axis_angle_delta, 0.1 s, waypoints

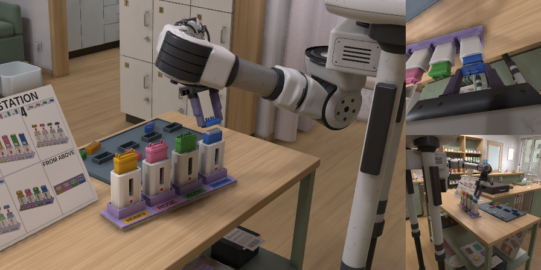R 543 -49 176, -37 15 -91, -38 -92 0, 51. Base. Camera 18 1185 702, 37 -84 -39, -91 -42 5

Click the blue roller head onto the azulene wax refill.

position: -0.6 0.3 -0.7; rotation: 0.44 0.90 0.03 4.2; gripper: 4.1
base: 0.0 0.0 0.0
